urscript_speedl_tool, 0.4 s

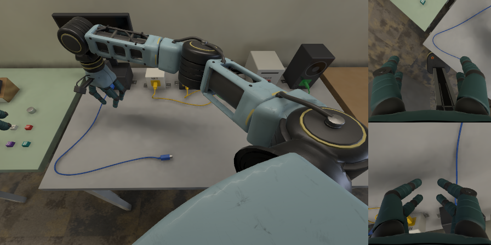R -253 434 401, 2 100 -2, -94 3 34, 29, tips 19 -22 131, 19 23 131, -19 22 131, -19 -22 131. L -412 265 149, 0 100 0, 77 0 64, 112, tips 19 66 131, 19 -66 131, -19 -66 131, -19 66 131. Base. Head -40 55. Camera 527, 0 82 57, 100 0 0

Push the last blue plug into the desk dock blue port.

speedl(in_tool([0.086, -0.245, 0.022, 0.21, 0.10, 1.18]), a=5) # right
rq_move(189) # right
set_thumb([0.000, 0.000, 0.000]) # right
set_index([0.000, 0.000, 0.000]) # right
set_middle([0.000, 0.000, 0.000]) # right
set_ring([0.000, 0.000, 0.000]) # right
speedl(in_tool([-0.001, 0.001, -0.001, 0.00, 0.00, 0.00]), a=5) # left
rq_move(0) # left
set_thumb([0.000, 0.000, 0.000]) # left
set_index([0.000, 0.000, 0.000]) # left
set_middle([0.000, 0.000, 0.000]) # left
set_ring([0.000, 0.000, 0.000]) # left
set_base([0.001, 0.000, 0.000])
set_head([0.00, 0.00])
